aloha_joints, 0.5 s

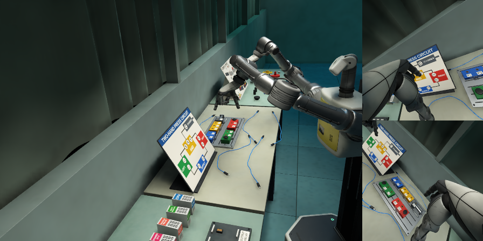R joints -7 90 57 122 98 -100 32, 410 -523 336, 0 2 -100, 100 -1 0, 73, tips 9 -10 133, 17 112 134, 7 47 81, -11 43 72. L joints 115 28 -72 73 -100 89 -111, 617 -116 308, 0 0 -100, -100 0 0, 73, tips 9 10 133, 17 -111 135, 7 -47 80, -11 -44 71. Torso joints 629. Base. Camera 843 1381 899, 1 -92 -40, -100 2 -8
[2.005, 0.497, -1.250, 1.279, -1.751, 1.555, -1.931, 0.70, 0.009, 0.010, 0.133, 0.017, -0.111, 0.135, 0.007, -0.047, 0.080, -0.011, -0.044, 0.071, -0.131, 1.578, 0.995, 2.121, 1.718, -1.740, 0.561, 0.71, 0.009, -0.010, 0.133, 0.017, 0.112, 0.134, 0.007, 0.047, 0.081, -0.011, 0.043, 0.072, 0.629, 0.000, 0.000, 0.000]

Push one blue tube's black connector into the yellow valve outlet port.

[2.000, 0.497, -1.252, 1.285, -1.754, 1.552, -1.925, 0.70, 0.009, 0.010, 0.133, 0.017, -0.113, 0.135, 0.007, -0.047, 0.080, -0.011, -0.044, 0.071, 0.046, 1.553, 0.699, 2.116, 1.627, -1.624, 0.674, 0.71, 0.009, -0.010, 0.133, 0.017, 0.112, 0.134, 0.006, 0.047, 0.081, -0.011, 0.043, 0.071, 0.633, 0.000, 0.000, 0.000]
